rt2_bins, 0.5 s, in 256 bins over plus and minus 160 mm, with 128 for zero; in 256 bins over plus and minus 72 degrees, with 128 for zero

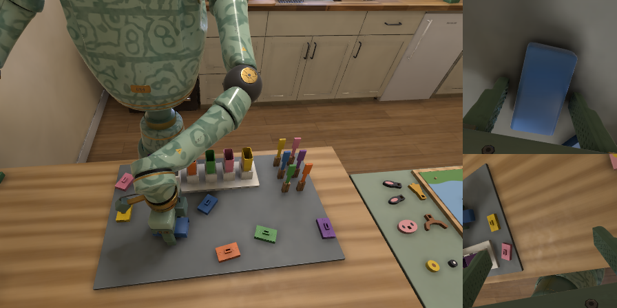R 427 -278 246, 30 37 -88, 0 -92 -39, 110. L 525 135 24, -1 7 -100, -100 4 2, 66. Base. Camera 850 251 626, -69 4 -72, 1 100 4

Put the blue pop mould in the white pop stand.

0 128 128 128 128 128 128 0 129 147 131 58 130 128 103 128 128 128
